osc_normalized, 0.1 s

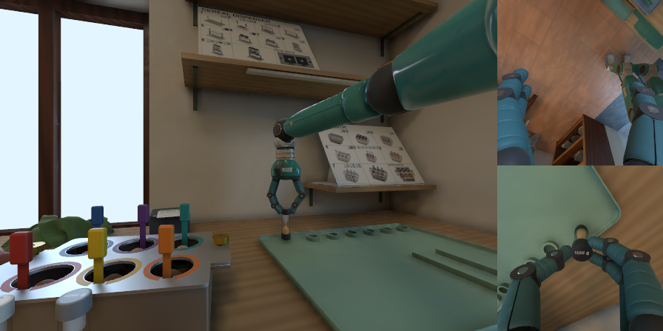R 518 -590 102, -1 -1 -100, 94 35 -1, 19, tips 0 -18 145, 12 18 146, -12 18 146. L 246 470 242, 0 0 -100, 0 -100 0, 126, tips 0 75 145, 12 -74 147, -12 -74 147. Base. Head -46 0. Camera 167 -65 230, 70 -72 0, -72 -70 0

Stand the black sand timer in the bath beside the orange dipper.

[-0.021, 0.062, 0.031, 0.000, 0.000, 0.251, 0.94, 0.000, 0.000, 0.000, 0.000, 0.000, 0.000, 0.000, 0.000, 0.000, 0.000, 0.000, 0.000, 0.000, 0.000, 0.000, -1.00, 0.000, 0.000, 0.000, 0.000, 0.000, 0.000, 0.000, 0.000, 0.000, 0.000, 0.000, 0.000, 0.000, 0.000]
